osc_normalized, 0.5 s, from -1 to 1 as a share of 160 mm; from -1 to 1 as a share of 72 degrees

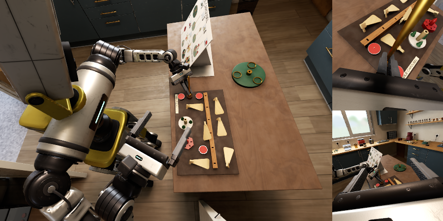R 331 -23 412, 32 94 -7, 94 -31 15, 110. L 345 301 60, 53 -53 -67, -71 -70 -1, 5. Base. Camera 412 -161 793, -21 41 -89, 97 19 -14

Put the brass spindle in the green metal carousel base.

[0.000, 0.000, 0.000, 0.000, 0.000, 0.000, -1.00, 0.066, 0.007, 0.151, 0.000, 0.016, 0.038, 1.00, 0.000, 0.000, 0.000]
